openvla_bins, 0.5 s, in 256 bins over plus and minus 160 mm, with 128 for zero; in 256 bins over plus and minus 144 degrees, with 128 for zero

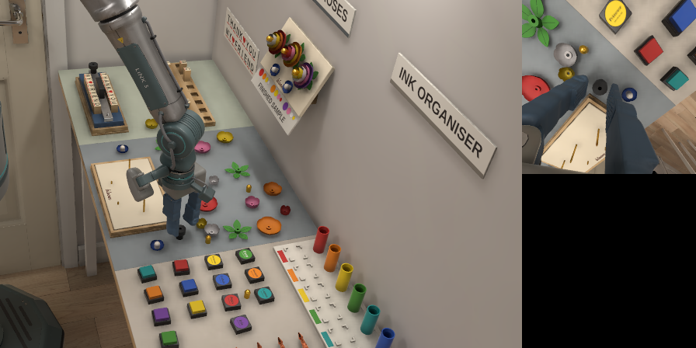R -187 115 1428, -13 78 61, -70 36 -61, 34. Base. Camera 1886, 13 -77 -62

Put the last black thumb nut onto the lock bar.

127 137 138 128 128 128 99 128 128 128
